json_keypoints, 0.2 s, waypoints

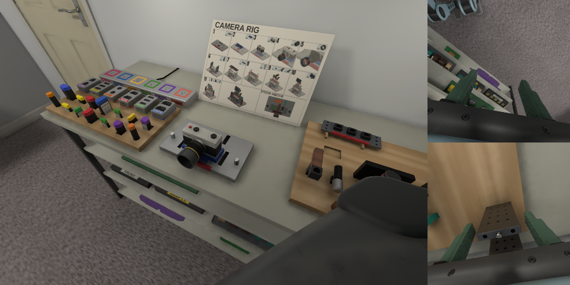R 150 -805 104, 0 0 -100, 58 -81 0, 83. L 367 272 270, 0 0 -100, 42 91 0, 70. Base. Head -27 47. Camera 200 -36 469, 61 -31 -73, -45 -89 0
{"right": {"points": [150.2, -804.5, 224.4, 120.1, -763.2, 104.3, 179.8, -846.8, 104.5]}, "left": {"points": [367.7, 271.3, 389.6, 386.5, 312.2, 269.6, 348.5, 230.9, 269.5]}, "base": [0.0, 0.0, 0.000], "head": [-0.465, 0.812]}

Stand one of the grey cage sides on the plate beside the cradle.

{"right": {"points": [150.2, -804.5, 224.1, 131.6, -779.5, 104.1, 168.1, -830.6, 104.2]}, "left": {"points": [367.7, 271.3, 389.8, 386.5, 312.2, 269.8, 348.5, 230.9, 269.7]}, "base": [0.2, 0.2, 0.000]}
